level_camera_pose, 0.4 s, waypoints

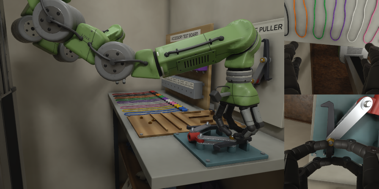R 252 217 548, 5 100 3, -47 0 88, 7, tips 18 -13 131, 18 11 131, -18 6 130, -18 -6 130. L -137 140 1200, 0 100 0, 31 0 -95, 126, tips 18 74 147, 18 -74 147, -18 -74 147, -18 74 147. Base. Camera 259, 0 18 98, 100 1 0
R563554387505600503453500588007t500500500i500500500m500500500r500500500 L466535550500600500531500405126t500500500i500500500m500500500r500500500 B500500500

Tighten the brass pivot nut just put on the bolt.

R563555385507600499508500600000t500507496i500488493m500492495r500508495
